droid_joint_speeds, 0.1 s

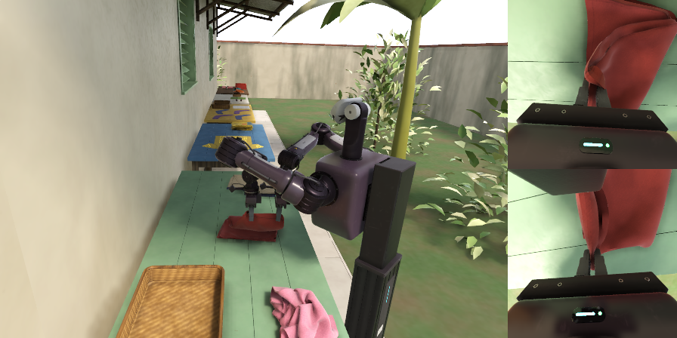R joints 106 12 -102 115 -71 8 151, 349 37 911, 2 9 -100, 68 -73 -5, 7. L joints 118 28 -122 109 -66 20 30, 437 121 908, -6 2 -100, 68 -73 -5, 13. Torso joints 681. Base. Camera -451 1049 1625, 65 -68 -35, -72 -70 3

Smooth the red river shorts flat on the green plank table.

[0.00, -0.22, -0.01, -0.04, -0.07, -0.08, 0.15, 0.93, -0.01, 0.18, -0.02, 0.16, 0.11, -0.17, 0.00, 0.94, 0.000, 0.000, 0.000, 0.00]
